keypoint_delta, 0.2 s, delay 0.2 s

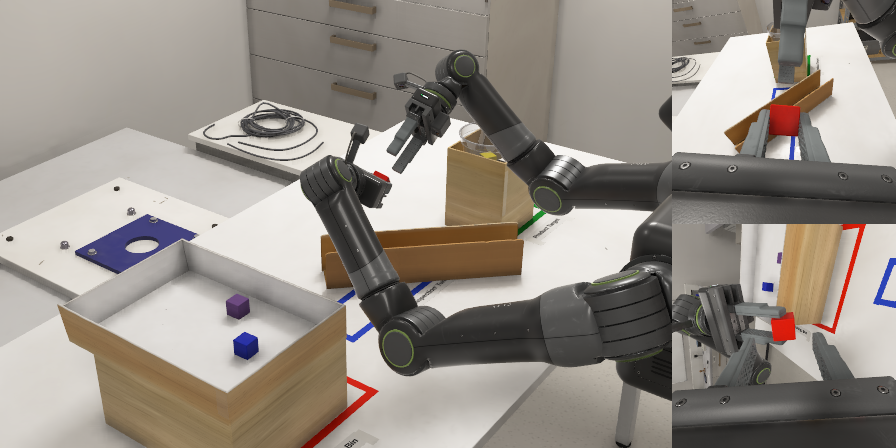R 95 736 1601, -57 58 -59, 18 78 60, 60. L 56 765 1556, 42 42 80, 80 24 -55, 29. Camera 1111, -1 48 88, 100 2 0

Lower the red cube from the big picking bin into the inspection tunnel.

R491512489499497500498498499 L500500500492498505508502495
